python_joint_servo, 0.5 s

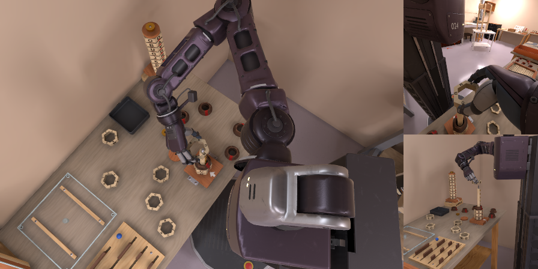R joints 97 77 -113 132 -49 66 142, 223 -165 305, -57 1 -82, 1 100 0, 53, tips 12 6 105, 20 72 106, 5 72 105, -8 34 48, -18 34 43. Torso joints 757. Base. Camera 177 49 1083, 5 -31 -95, -99 -14 0
arm.servo_j([1.691, 1.336, -1.970, 2.306, -0.862, 1.158, 2.479])
arm.gripper.move(0.053)
arm.move_thumb(0.012, 0.006, 0.105)
arm.move_index(0.020, 0.072, 0.106)
arm.move_middle(0.005, 0.072, 0.105)
arm.move_ring(-0.008, 0.034, 0.048)
arm.move_little(-0.018, 0.034, 0.043)
torso.move(0.757)
base.move(0.000, 0.000, 0.000)

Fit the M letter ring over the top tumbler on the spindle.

arm.servo_j([1.659, 1.381, -1.989, 2.312, -0.889, 1.183, 2.425])
arm.gripper.move(0.039)
arm.move_thumb(0.013, 0.022, 0.104)
arm.move_index(0.019, 0.064, 0.105)
arm.move_middle(0.005, 0.064, 0.104)
arm.move_ring(-0.008, 0.035, 0.048)
arm.move_little(-0.018, 0.035, 0.042)
